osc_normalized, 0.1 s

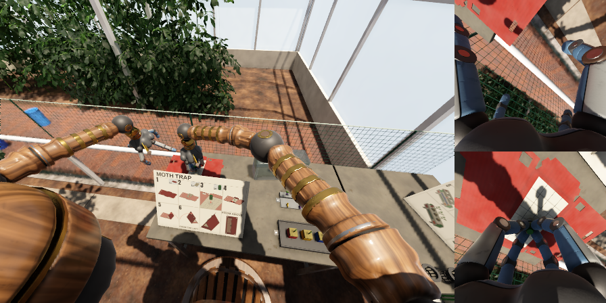R 639 316 867, 0 0 -100, 14 99 0, 12, tips 0 -16 178, 16 0 178, 0 15 178, -17 0 178. L 674 587 938, 34 2 -94, -94 -5 -34, 163, tips 0 92 179, 142 0 161, 0 -91 179, -146 0 158. Base. Camera 115 20 1630, 66 11 -74, 17 -98 0

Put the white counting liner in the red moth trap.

[0.002, 0.002, -0.017, 0.000, 0.000, 0.000, 1.00, 0.000, 0.000, 0.000, 0.000, 0.000, 0.000, 0.000, 0.000, 0.000, 0.000, 0.000, 0.000, 0.000, 0.000, 0.000, 0.000, 0.000, 0.000, -0.51, 0.000, -0.018, 0.000, 0.000, 0.000, 0.000, 0.000, 0.022, 0.000, 0.000, 0.000, 0.000, 0.000, 0.000, 0.000]
